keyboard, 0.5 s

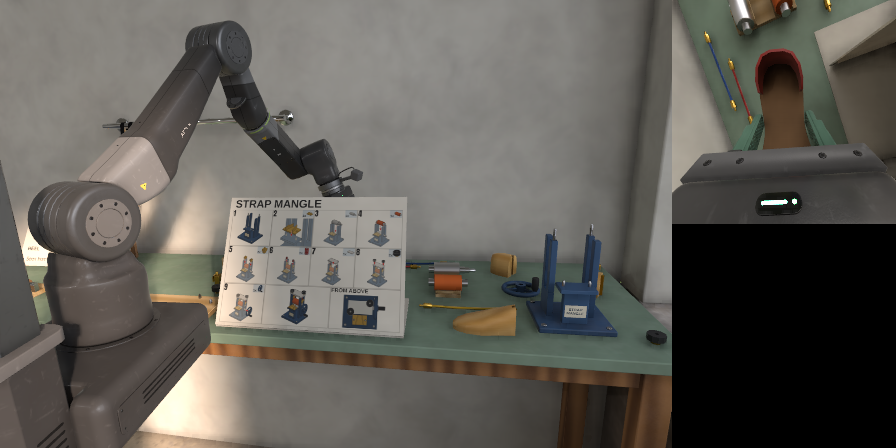R 26 323 1137, 34 94 -7, -44 9 -89, 60. Base. Camera 458, -1 25 97, 100 5 0

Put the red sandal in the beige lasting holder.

> a77 r27 w12 i4 e20 j3 x10
